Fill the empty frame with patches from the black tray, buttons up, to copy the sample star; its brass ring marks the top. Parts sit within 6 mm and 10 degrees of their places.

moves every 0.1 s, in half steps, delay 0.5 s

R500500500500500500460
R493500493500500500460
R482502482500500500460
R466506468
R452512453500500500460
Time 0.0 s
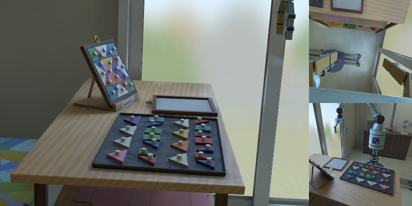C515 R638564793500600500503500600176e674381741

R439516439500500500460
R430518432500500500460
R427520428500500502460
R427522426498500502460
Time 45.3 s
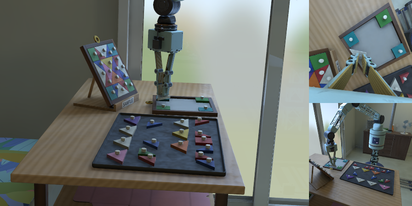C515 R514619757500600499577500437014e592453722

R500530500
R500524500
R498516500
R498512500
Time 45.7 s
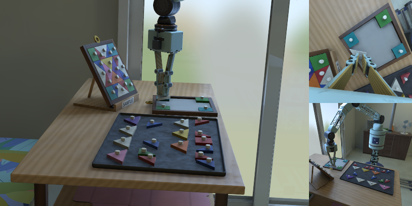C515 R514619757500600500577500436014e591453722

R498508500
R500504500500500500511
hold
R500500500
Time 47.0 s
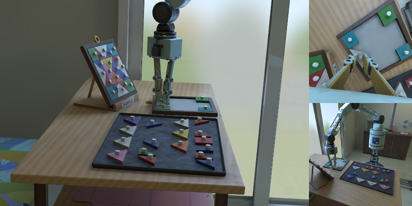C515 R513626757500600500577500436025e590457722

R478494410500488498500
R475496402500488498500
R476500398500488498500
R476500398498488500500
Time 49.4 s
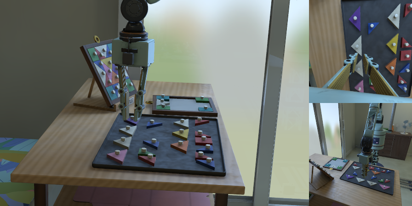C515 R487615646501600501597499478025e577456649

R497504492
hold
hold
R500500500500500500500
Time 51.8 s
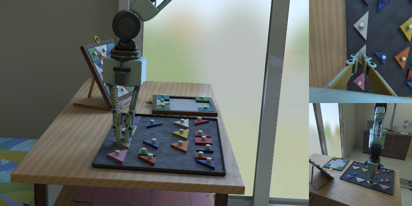C515 R483627631500600500599500484014e574468641

R500478500
R502456504
R506446515500496500500
R510456531500490500500
R520470554500482498500
R527478573500476498500
R530490589500472498500
R533498599500472498500
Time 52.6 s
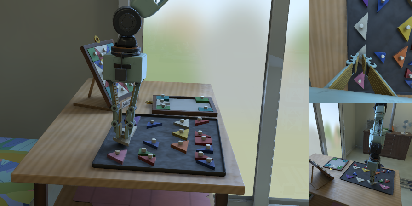C515 R483621632499600500599501484014e576461642

R536500603502470498500
R536500601502468498500
R536498601502468498500
R536500603502470498500
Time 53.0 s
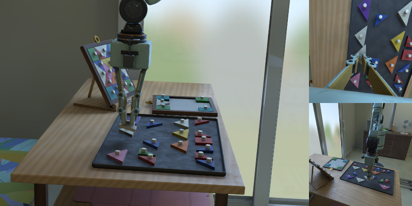C515 R488615644499600500600501499014e578452651

R534500601502470498500
R534500601502468498500
R536500601502468498500
R536500601502470500500
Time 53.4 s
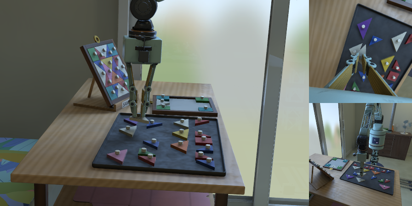C515 R495615666499600499598501522014e581446666

R536498601502470500500
R536500601504470498500
R536500601504468498500
R536500601502468500500
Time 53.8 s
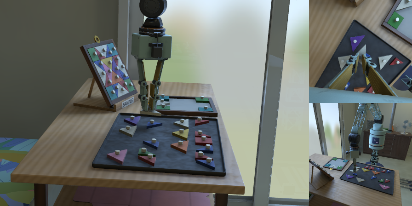C515 R503615688500600499590501545014e583443680

R536500603502470500500
R536500603502470500500
R534500601502470500500
R534498601502468500500
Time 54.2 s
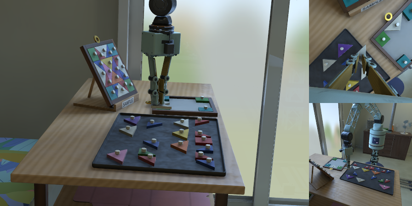C515 R511615710500600499577501564014e587441694

R534500601502468500500
R536500601502470498500
R536500601502470500500
R536502601504470500500
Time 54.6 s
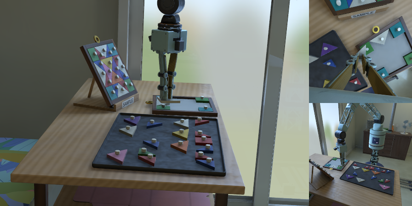C515 R519615732499600499560501580014e592440709

R533504593504472500500
R529508581502474500500
R524514566502480500500
R518516550502486500500
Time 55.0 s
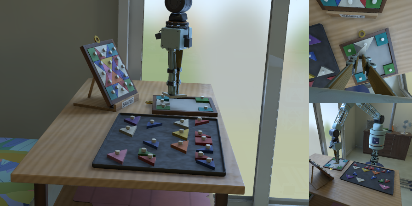C515 R526615754500600499539501592014e597441723

R510514533504490500500
R506510519504494500500
hold
R502502502
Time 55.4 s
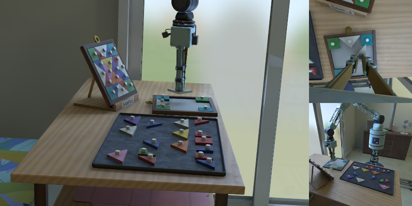C515 R533616773500600499519501598014e602445735

hold
hold
R500512500
R500524500
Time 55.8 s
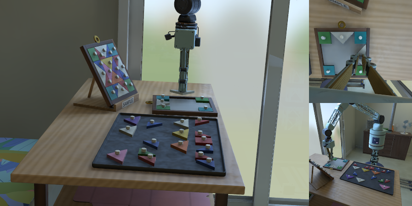C515 R535619779500600500513500599014e603447737

R500530500
R500526500
R500516502
R500510502
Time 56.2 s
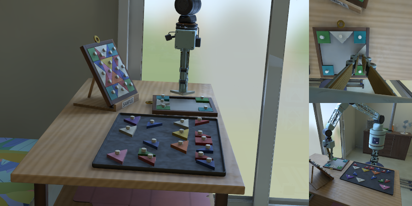C515 R535619779500600500513500599014e602447737

R500506502
R500504502500500500511
hold
R500500500
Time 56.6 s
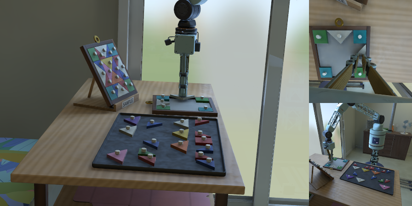C515 R535625779500600500513500599014e601451738

hold
hold
hold
R500482500
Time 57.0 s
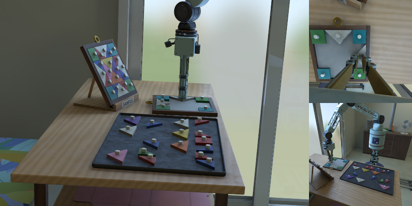C515 R535626780500600500513500599017e601452739

R500462496
R500454484
R500462466
R497476442
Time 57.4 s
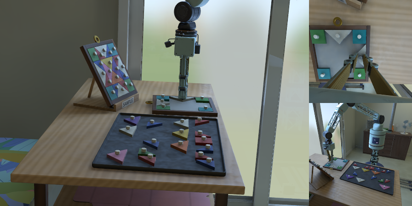C515 R535626780500600500513500599025e601452739

R495482420
R495492402
R496498394
R496498392
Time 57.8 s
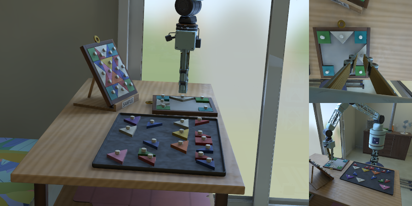C515 R535618776500600500513500599025e602445735

R496500392
R496500392
R497500390
R495500390
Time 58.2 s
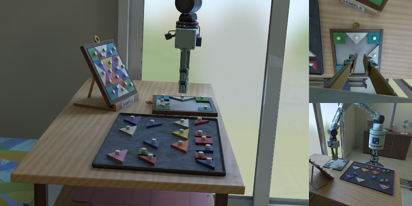C515 R534615756499600501513499599025e600438723

R496500392
R496500392
R496500392
R497502400
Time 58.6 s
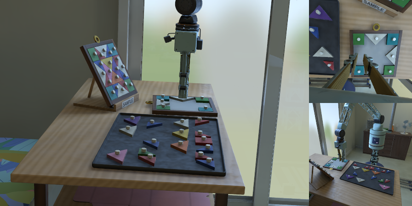C515 R533615733500600501513499599025e596433709

R496506412
R498510430
R498512446
R498510464
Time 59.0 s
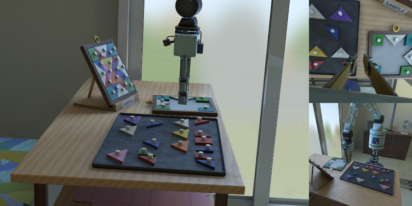C515 R533615709500600501513499599025e592430693

R500508480
R499504490
hold
hold
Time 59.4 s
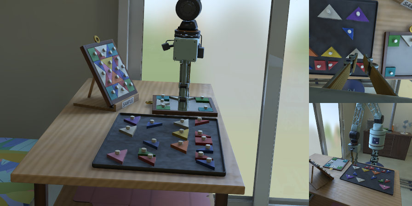C515 R532617693500600501513499599025e590430682

hold
R500514502
R500528502
R500536500
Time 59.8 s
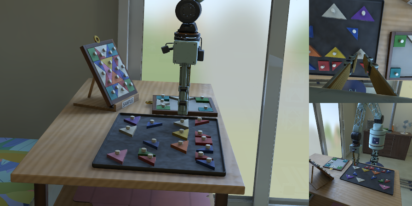C515 R532618690500600501513499599025e589431681

R502532500
R502524500
R500514500
hold
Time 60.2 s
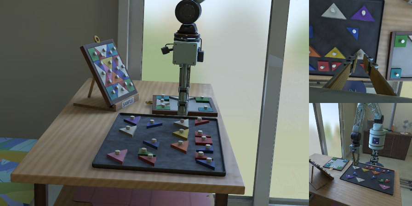C515 R532621691500600500513500599025e588433681

R500502500
R500502500500500500485
hold
hold
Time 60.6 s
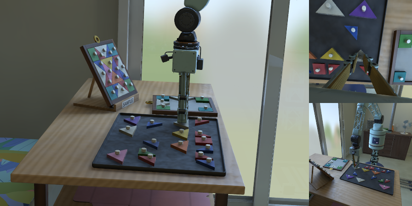C515 R532626691500600500513500599025e586438682

hold
hold
R500500500500500500495
hold
hold
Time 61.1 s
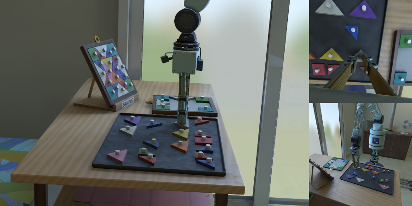C515 R532627691500600500513500599015e586438682

R502478500
R502456502
R506448513
R509458529500498500500
R518470552
R526478571
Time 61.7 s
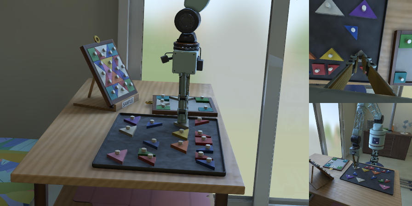C515 R532626691500600500513500599014e587437682

R532492585498498498500
R533498593500498498500
R533498597
R535500595502498500500
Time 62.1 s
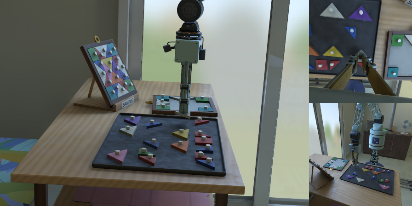C515 R534616697499600501512500599014e592429685

R535502595
R535500595
R535500595502498498500
R535500595
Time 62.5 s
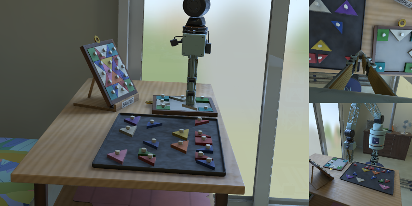C515 R541615716500600499511501599014e596427700

R532504587504498500500
R527508577
R523512562
R517516546
